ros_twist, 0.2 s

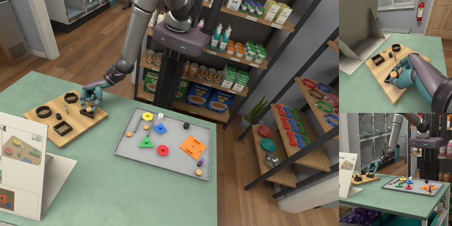R 611 -144 57, 63 21 -74, 31 -95 -1, 10, tips 16 30 125, 15 66 125, 7 44 68, -10 41 61, -21 40 54. Base. Camera 997 253 633, -69 -11 -72, -36 91 21

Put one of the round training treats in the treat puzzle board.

twist: {linear: {x: 0.000, y: 0.000, z: 0.000}, angular: {x: 0.00, y: 0.00, z: 0.00}}
gripper: {position: 0.000}
thumb: {thumb_x: -0.004, thumb_y: -0.012, thumb_z: 0.001}
index: {index_x: -0.003, index_y: 0.017, index_z: 0.001}
middle: {middle_x: 0.000, middle_y: 0.000, middle_z: 0.000}
ring: {ring_x: 0.000, ring_y: 0.000, ring_z: 0.000}
little: {little_x: 0.000, little_y: 0.000, little_z: 0.000}
cmd_vel: {linear: {x: 0.000, y: 0.000}, angular: {z: 0.00}}
